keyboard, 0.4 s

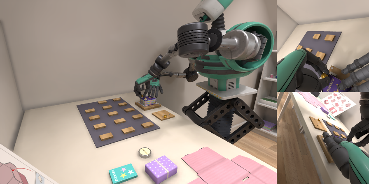R 109 361 979, -6 96 -28, -19 -28 -94, 29, tips 55 104 74, 27 142 100, 4 154 102, -18 145 97, -40 124 84. L 20 301 880, -2 100 0, 99 2 -13, 5, tips 17 -36 124, 23 -54 125, 6 -57 125, -10 -41 57, -21 -41 52. Base. Camera 362, 0 31 95, 100 1 0

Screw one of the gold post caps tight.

R> x15 middle 1 -1 -1 L> d1 s1 e38 x5 thumb -2 1 0 ring -1 -1 0
